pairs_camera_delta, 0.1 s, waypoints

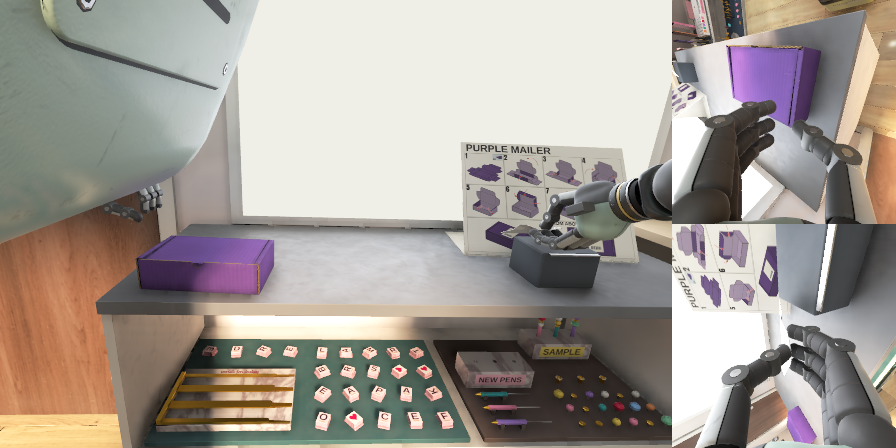R 387 3 658, -21 22 95, 5 97 -22, 0, tips 0 0 141, 23 12 147, 0 12 145, -23 11 147. L -380 -30 701, 61 77 20, -79 58 19, 19, tips 0 19 145, 23 -18 147, 0 -18 146, -23 -18 147. Base. Camera 1029, 4 -96 -28

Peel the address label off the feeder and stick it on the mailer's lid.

R: position x=-83 y=-11 z=-3 rotation rx=-2.3 ry=+0.5 rz=+0.0 thumb thumb_x=+0 thumb_y=+12 thumb_z=-7 index index_x=+0 index_y=-1 index_z=+0 middle middle_x=+0 middle_y=-18 middle_z=-9 ring ring_x=+0 ring_y=+0 ring_z=+0 | L: position x=+0 y=+0 z=+0 grip=+1 thumb thumb_x=+0 thumb_y=+0 thumb_z=+0 index index_x=+0 index_y=+1 index_z=+0 middle middle_x=+0 middle_y=+1 middle_z=-1 ring ring_x=+0 ring_y=+1 ring_z=-1 | base forward=+0 left=+0 turn_left=+0.0
